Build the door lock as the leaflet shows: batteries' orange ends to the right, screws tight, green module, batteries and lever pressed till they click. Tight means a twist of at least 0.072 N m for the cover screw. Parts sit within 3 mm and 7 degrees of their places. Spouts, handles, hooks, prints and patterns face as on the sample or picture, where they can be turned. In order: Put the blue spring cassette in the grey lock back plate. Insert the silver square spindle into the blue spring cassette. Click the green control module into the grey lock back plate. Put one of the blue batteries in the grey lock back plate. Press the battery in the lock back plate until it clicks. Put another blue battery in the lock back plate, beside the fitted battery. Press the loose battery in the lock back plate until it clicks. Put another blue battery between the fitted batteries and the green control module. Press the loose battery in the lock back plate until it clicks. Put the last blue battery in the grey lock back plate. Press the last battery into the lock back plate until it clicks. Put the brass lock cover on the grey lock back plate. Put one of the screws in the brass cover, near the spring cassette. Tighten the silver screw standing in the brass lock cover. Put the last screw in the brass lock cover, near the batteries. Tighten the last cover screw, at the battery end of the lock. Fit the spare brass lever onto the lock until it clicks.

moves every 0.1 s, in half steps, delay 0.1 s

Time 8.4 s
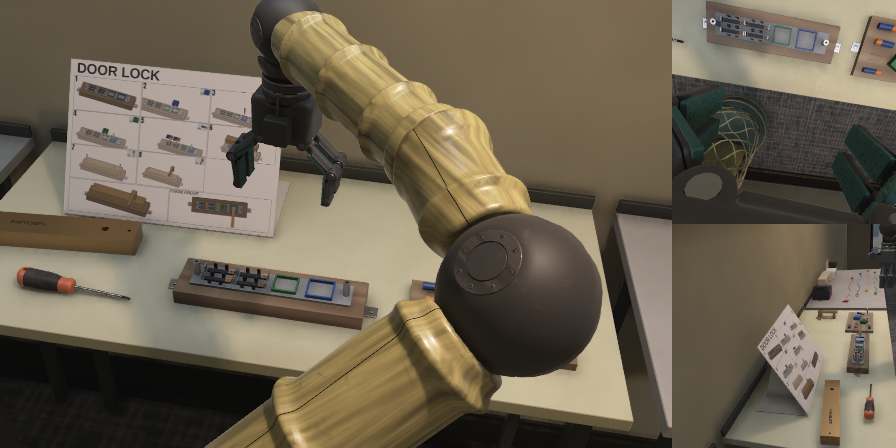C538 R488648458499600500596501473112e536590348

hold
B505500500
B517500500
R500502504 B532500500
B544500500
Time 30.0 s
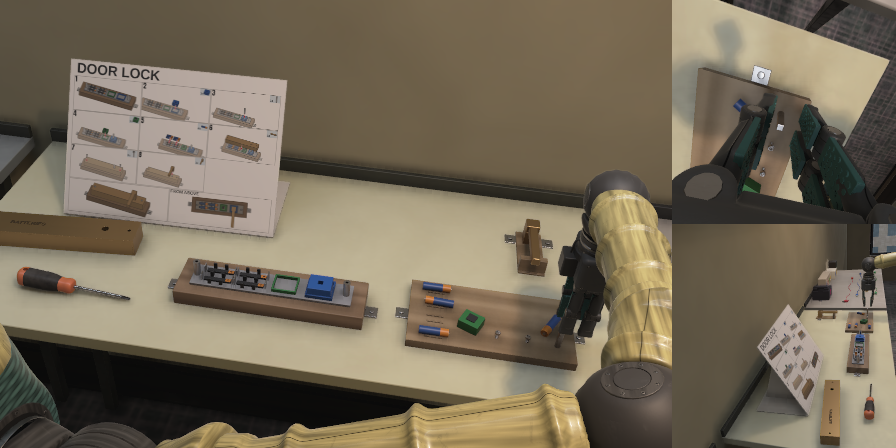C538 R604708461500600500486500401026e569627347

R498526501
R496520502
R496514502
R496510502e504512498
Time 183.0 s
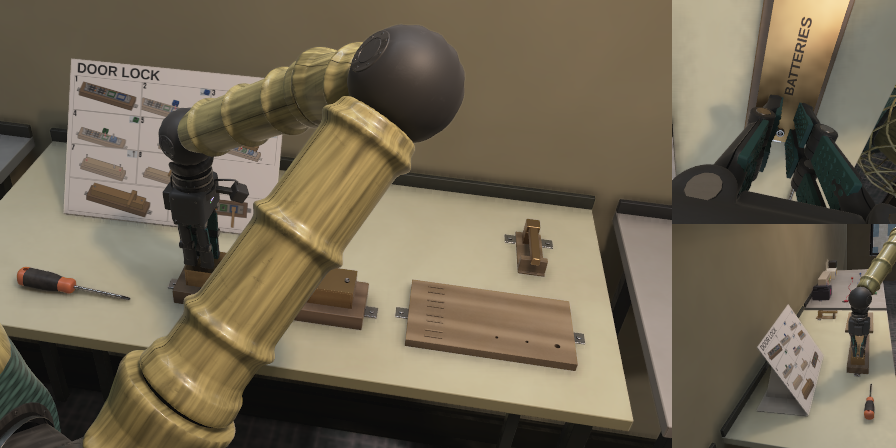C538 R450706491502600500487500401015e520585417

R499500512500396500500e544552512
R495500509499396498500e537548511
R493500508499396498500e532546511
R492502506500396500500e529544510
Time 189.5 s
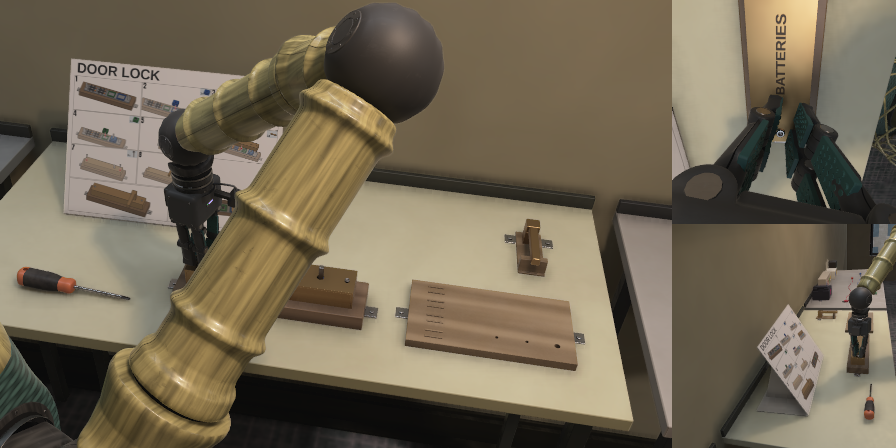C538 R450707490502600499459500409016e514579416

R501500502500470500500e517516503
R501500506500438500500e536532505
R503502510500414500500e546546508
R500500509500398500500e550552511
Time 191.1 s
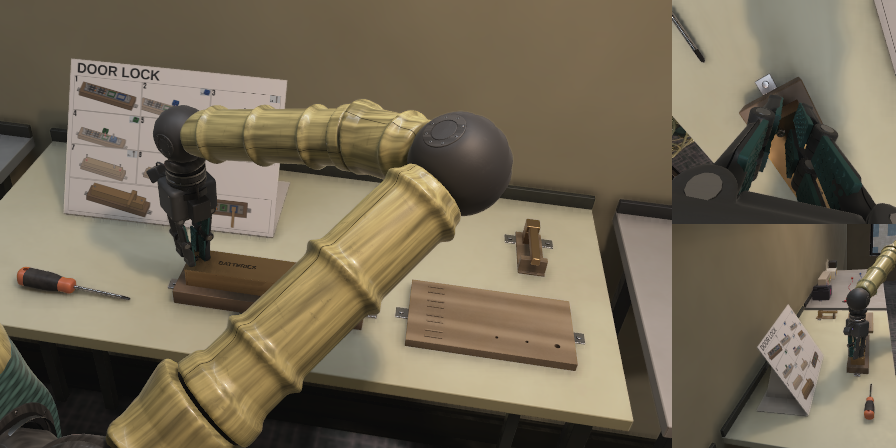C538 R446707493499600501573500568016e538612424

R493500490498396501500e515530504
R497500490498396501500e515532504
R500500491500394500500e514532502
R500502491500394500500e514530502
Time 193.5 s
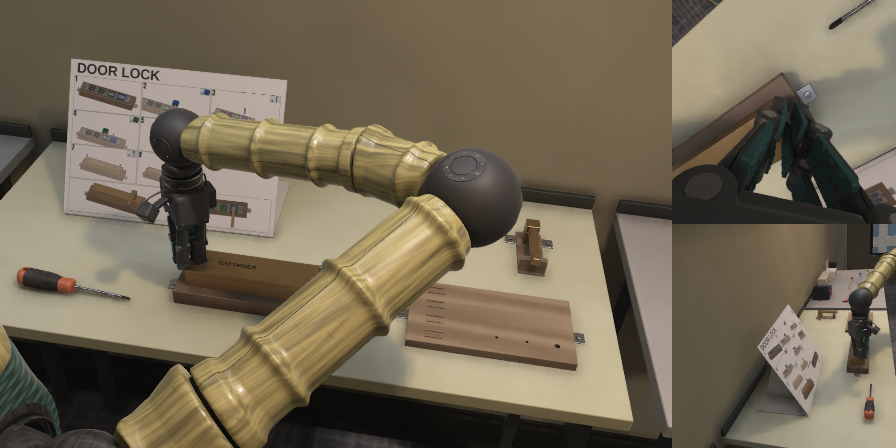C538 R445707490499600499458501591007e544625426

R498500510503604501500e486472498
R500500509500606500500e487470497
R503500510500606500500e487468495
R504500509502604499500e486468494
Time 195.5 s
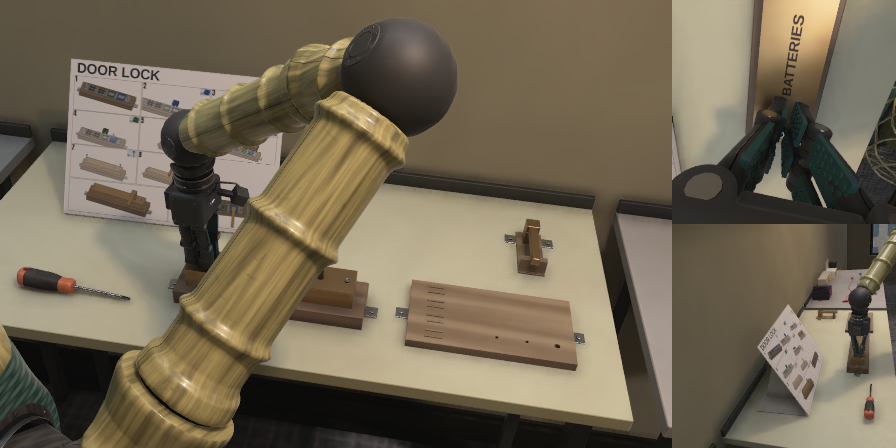C538 R451707490501600499467500406007e518583417

R497500499501508497500
hold
hold
hold
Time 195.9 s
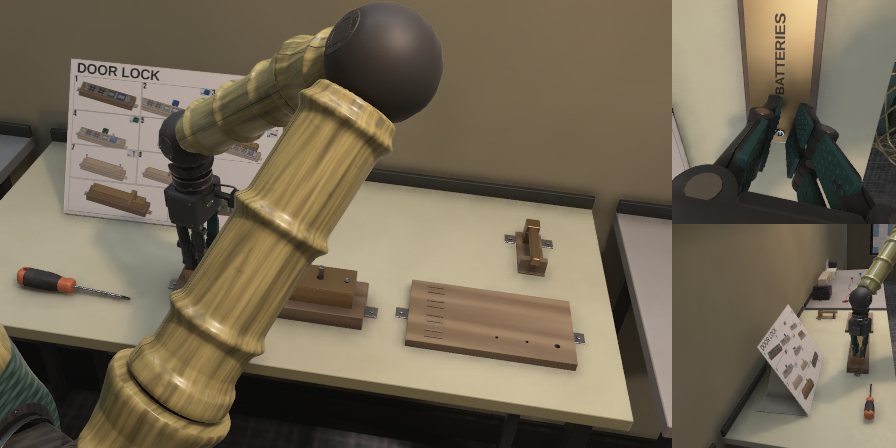C538 R450707490501600500459500409016e514579416

R500500504499468498500
R502498508500434500500e534532506
R502498508500412500500e550546507
R500498509500398500500e552552510
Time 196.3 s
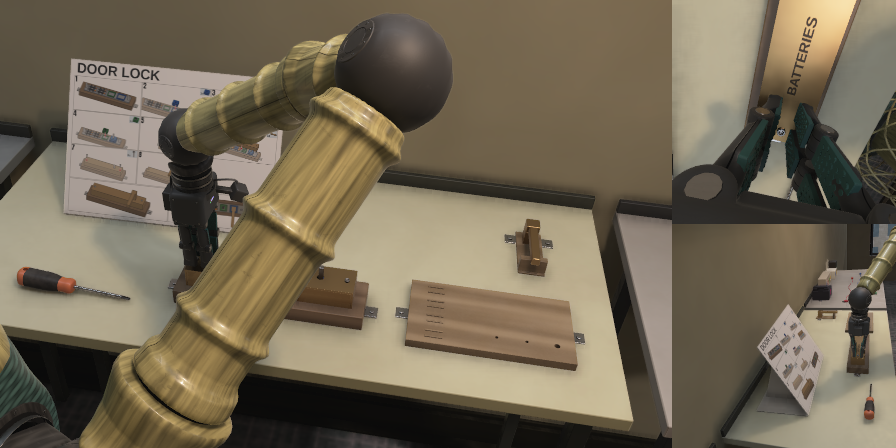C538 R451707491502600500491500400016e517582417

R496500511500392500500e548554512
R495500512499392498500e542552513
R493500508499394498500e536550514
R492500506500396500500e532546511
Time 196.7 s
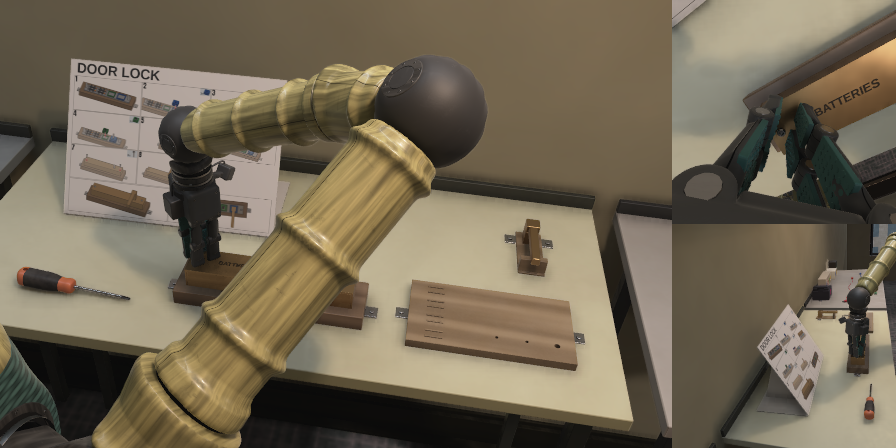C538 R450706493501600501567500425016e528593419

R491500504500394500500e528544511
R490500503500394500500e526544512
R489502501499394498500e522542514
R488502499499394498500e520540513
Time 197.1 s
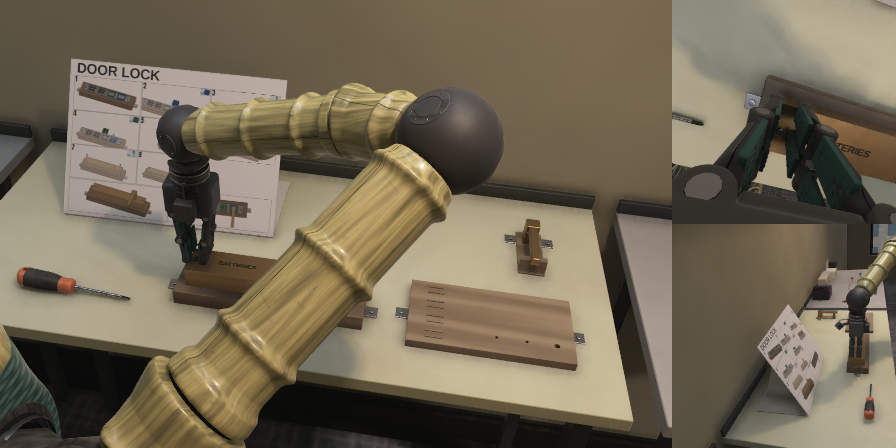C538 R448706494500600502600500497016e534603422

R489500496498394501500e518538509
R490500494498394501500e519536506
R492500493500394500500e517536507
R494500492500394500500e516534505
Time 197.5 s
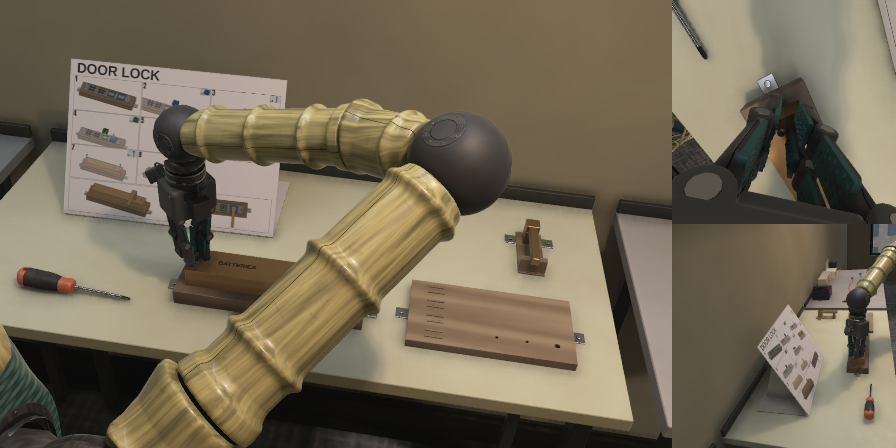C538 R446706493498600501571501570016e538612424

R494500492500396500500e514532506
R496500491499394498500e514532506
R499500489499394498500e513532505
R502502490500396500500e515530499
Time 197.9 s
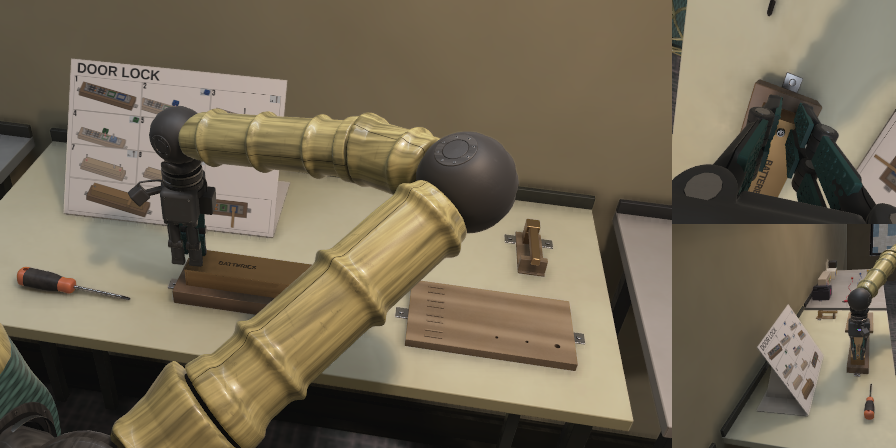C538 R445706491499600500498500600016e542619425

R503500492500398500500e513528500
R505500491497398499500
R505500493497398499500e512526501
R505500493500400500500e513530500
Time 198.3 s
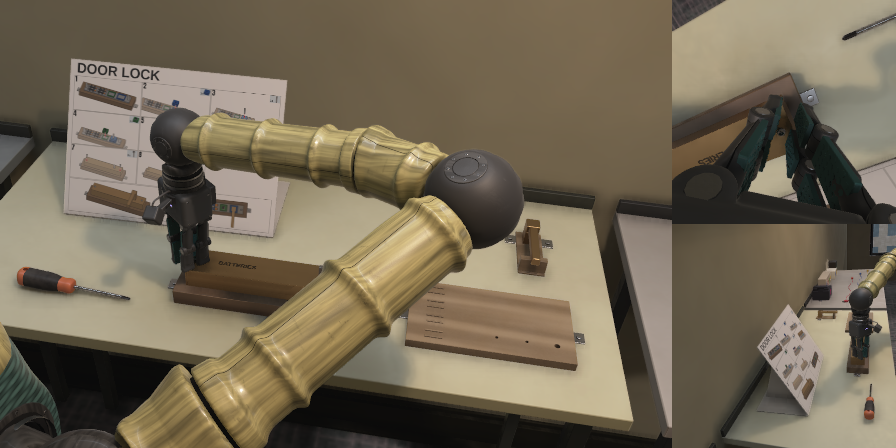C538 R446706489499600498428501569016e545625425

R509500496500398500500e513526498
R510502497500398500500e510522497
R506502499500406500500e508520498
R507500501499420498483e507520501
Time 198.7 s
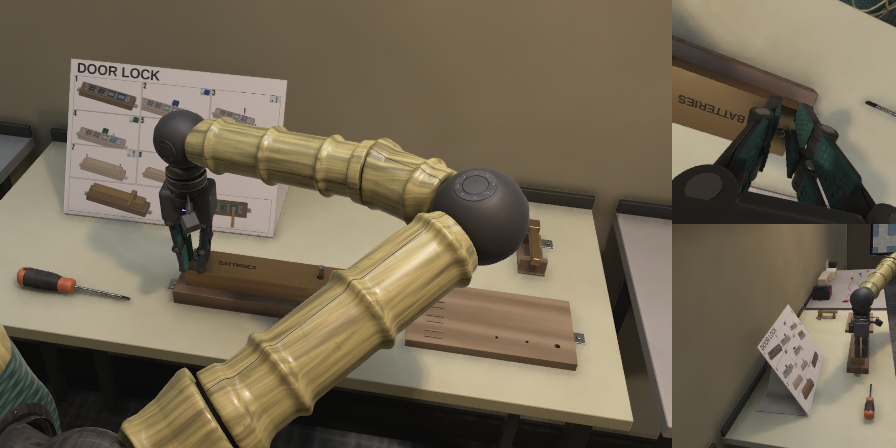C538 R448707488500600498400500499016e547631425

R505500502499446498500
R502500499500478500500
R497500499500514500500
R495500498500550500500
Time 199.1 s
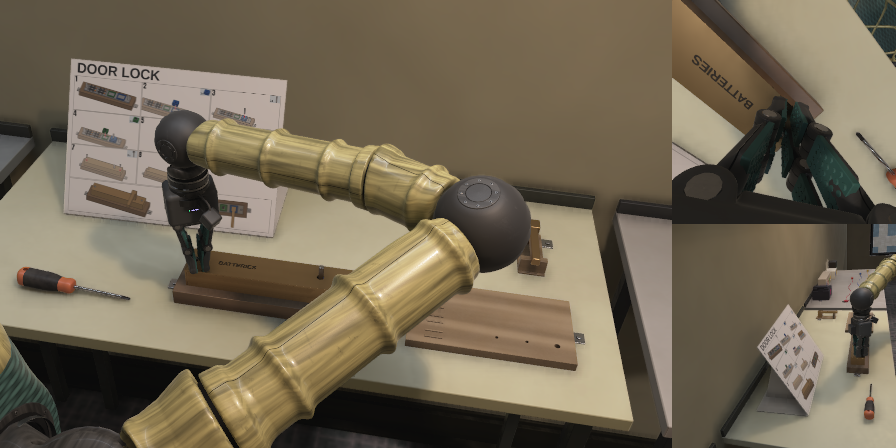C538 R449707489501600499405500469007e549634425

R491500500500576500500e495488503
R491500500500592500500e493488504
R490500503501600502500e489478501
R491500504501602502500e490474498
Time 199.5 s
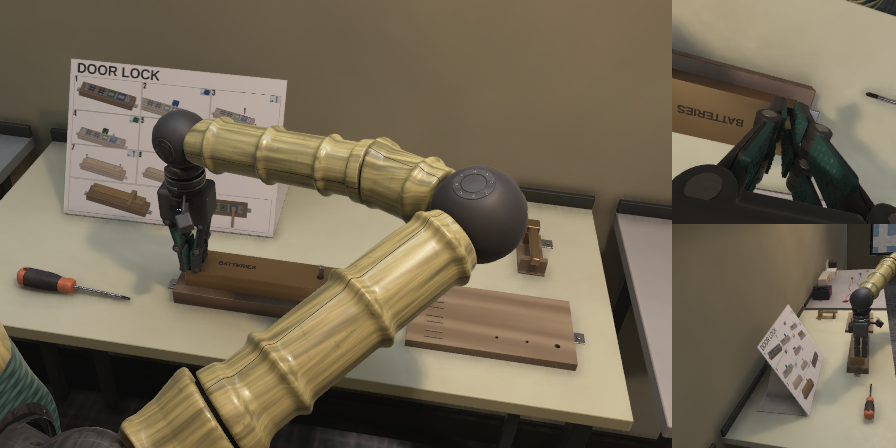C538 R447707489500600498404501527007e547631425

R491500504500602500500e489476501
R492500506500602500500e487476502
R493500508502602499500e489476501
R495500509502600499500e488472499
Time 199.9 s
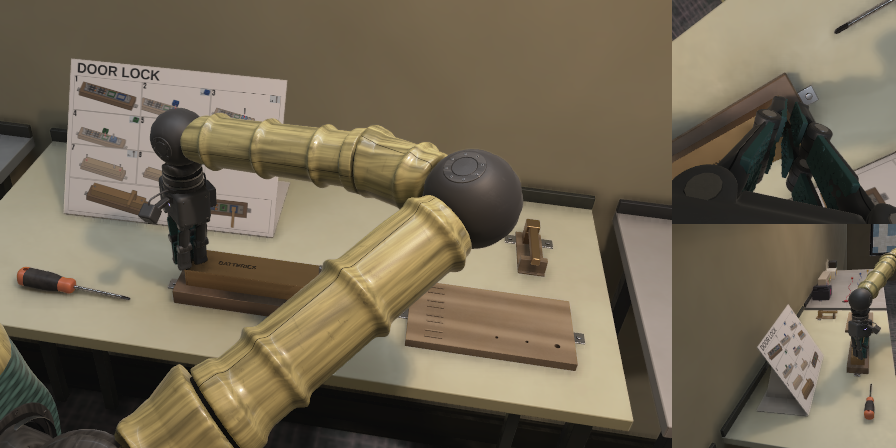C538 R445707490499600498451501587007e544625426

R497500508503600501500e486472498
R500500509503602501500
R501500511501604502500e487470495
R503500510500606500500e487474497
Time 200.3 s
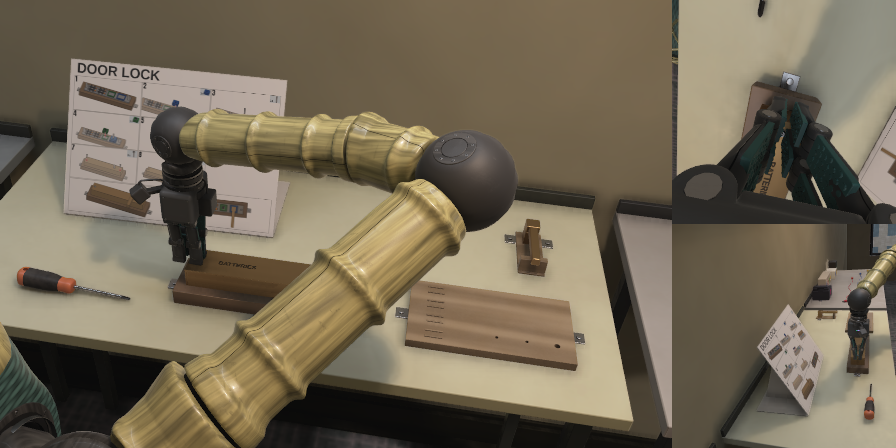C538 R445707492498600500526501596007e541618425

R504500509502606499500e486468494
R505500506502606499500e483464493
R507500505502606499500e483464493
R508500503502606499500e482462491
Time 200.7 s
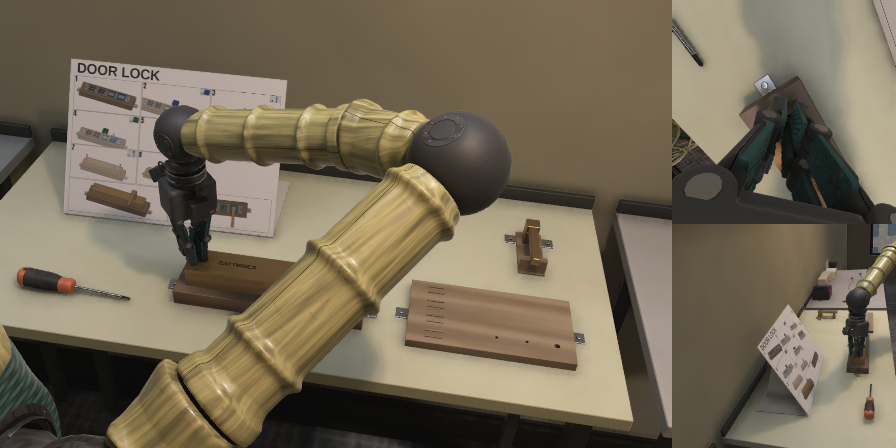C538 R447707494499600501588501547007e538612424

R510500502502606499500
R509500500502606499500e477458489
R508500498502606499500e479460488
R509500496500606500500e474456488
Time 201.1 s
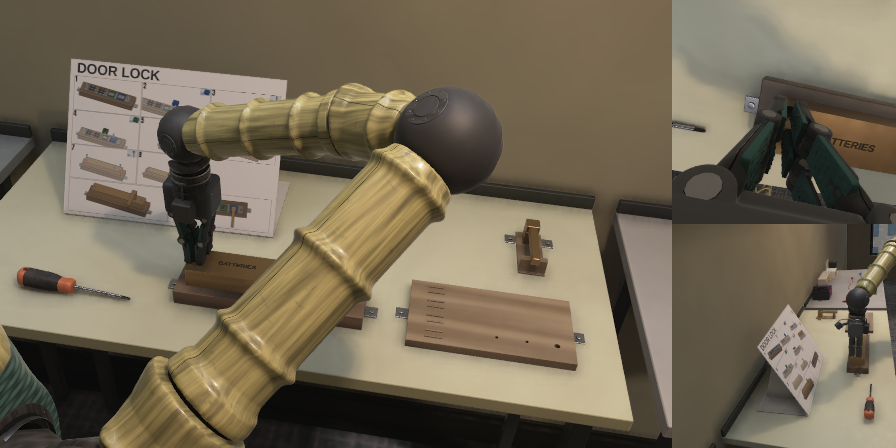C538 R449707494500600502595500468007e534603422

R506500495500606500500e470454488
R505500493502606499500e468454489
R505500491502606499500e463452489
R502500490500608500500e454448489
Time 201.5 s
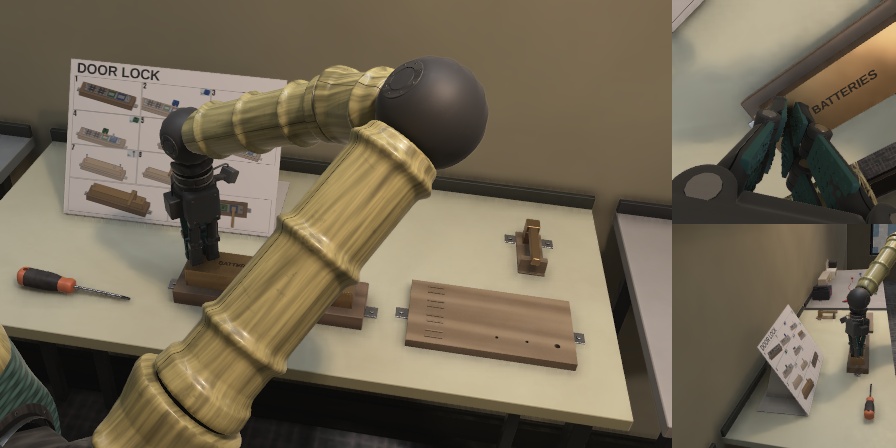C538 R450707492501600501542501409007e528594419

R499500489500606500500e450448489
R498500492500592500500e454454492
R496500493500572500510e447452492
R498498496500540500508e460466495
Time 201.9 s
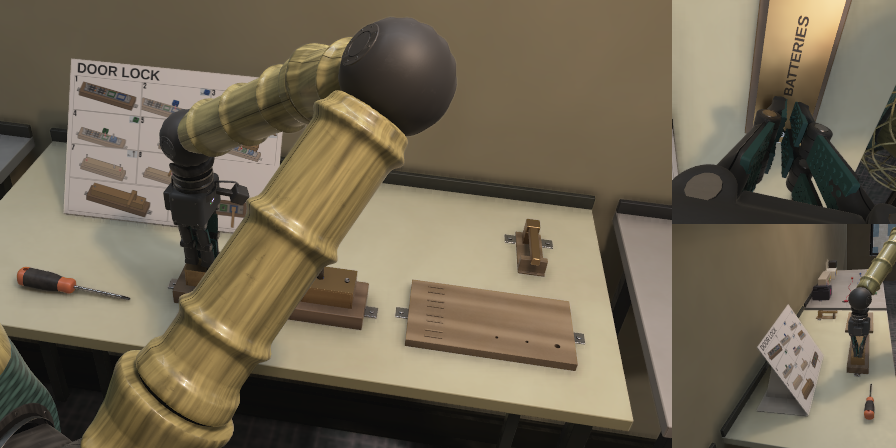C538 R451707490501600500470500405007e518583417

hold
hold
hold
hold
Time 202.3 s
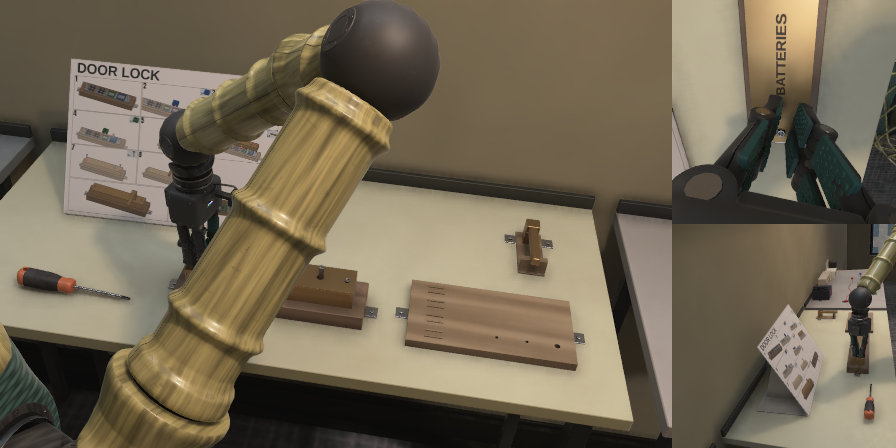C538 R451707490501600499459500409015e513578416

hold
hold
hold
hold
R499498503500462500500e521518503
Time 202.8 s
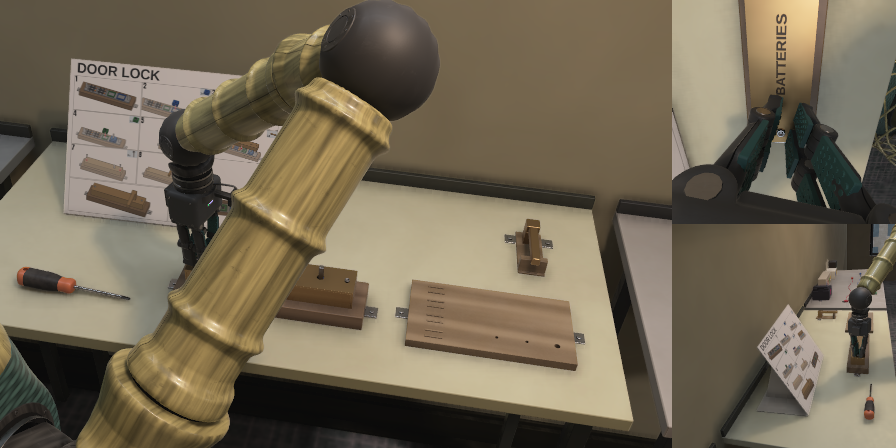C538 R450707490501600499459500409016e513578416

R501498506500422500500e544538508
R503500510500402500500e554550509
R499500512500394500500e553554512
R495500509499392498500e546554513
